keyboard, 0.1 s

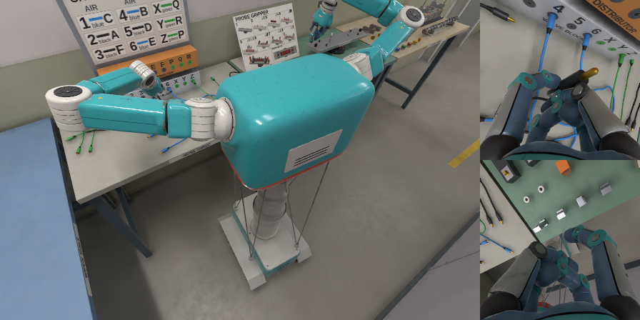R 347 479 1102, -15 98 14, 71 20 -67, 0, tips 0 16 97, 15 0 123, 0 -16 71, -15 0 123. L -360 609 868, -11 77 63, -15 -64 75, 0, tips 0 -17 96, 7 0 120, 0 15 72, -6 0 120. Base. Camera 1597, 1 78 62, 100 -1 0

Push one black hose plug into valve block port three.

L> a14 f4 q5
